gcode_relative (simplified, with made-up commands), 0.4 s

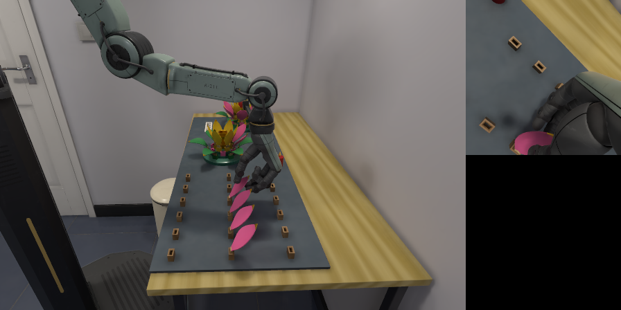R 378 -351 84, -54 27 -80, 65 -47 -60, 21, tips 20 36 149, 31 76 150, 8 76 150, -13 49 80. Base. Camera -52 -815 509, 56 68 -47, 77 -64 0

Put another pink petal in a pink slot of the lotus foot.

G91 G1 X-3.0 Y0.7 Z-3.8 A0.0 B0.0 C0.0 S19.4
M100 (thumb) 0.0 1.1 0.0
M100 (index) 0.0 -2.5 0.0
M100 (middle) 0.0 -2.0 0.0
